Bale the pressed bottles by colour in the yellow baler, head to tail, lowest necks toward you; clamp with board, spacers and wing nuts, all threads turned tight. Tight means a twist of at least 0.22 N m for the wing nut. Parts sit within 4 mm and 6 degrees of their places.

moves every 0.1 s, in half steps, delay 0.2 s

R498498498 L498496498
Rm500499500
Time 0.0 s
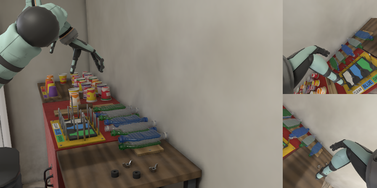C514 R452545506500600500593500538081t513490603i518589604m503590605e441505422 L415534572500600500407500462081t513510603i518411604m503410605e344526606

Ri498500500m500484499
Ri496500500m500463488 L498498496
R498496496i496500500m501452468
Ri497500500m502463463
Rm502483472
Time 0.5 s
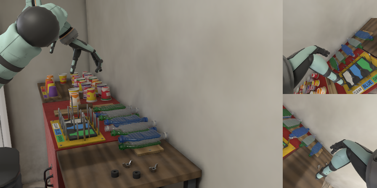C514 R452545506500600500593500538069t513490603i515589604m504554594e441505422 L415534572500600500407500462081t513510603i518411604m503410605e344526606

hold
Rm500498494
Rm500499495
B500503501
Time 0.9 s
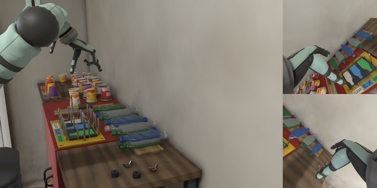C514 R452545506500600500593500538061t513490603i513589604m505537566e441505422 L415534572500600500407500462081t513510603i518411604m503410605e344526606

B502511504
B504522508
B505533511
B506543514
